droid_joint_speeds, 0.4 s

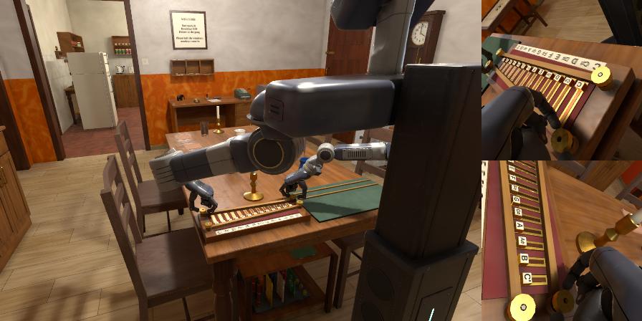R joints 48 60 -101 94 61 -46 -5, 468 -71 808, 0 0 -100, 58 82 0, 18, tips 17 24 108, 17 68 108, 7 45 63, -10 41 56, -22 42 51. L joints 44 70 -92 43 110 -93 -121, 493 305 809, 0 0 -100, 48 88 0, 18, tips 17 -24 108, 17 -68 108, 7 -45 62, -10 -42 57, -22 -42 51. Torso joints 574. Base. Camera -413 464 1375, 88 -30 -36, -33 -94 -1

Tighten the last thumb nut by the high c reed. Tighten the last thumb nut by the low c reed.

[-0.39, 0.13, 0.28, -0.70, 1.42, -0.62, -2.38, 0.80, 0.002, 0.005, -0.001, 0.000, 0.000, 0.000, 0.000, -0.003, 0.023, 0.000, -0.004, 0.010, 0.002, -0.003, 0.017, 0.69, -0.11, -0.08, 0.82, -0.05, 0.91, 1.43, 0.79, 0.001, -0.003, -0.001, 0.000, 0.000, 0.000, 0.000, 0.000, 0.022, 0.000, 0.003, 0.009, 0.002, 0.004, 0.015, -0.001, 0.000, 0.000, 0.000]
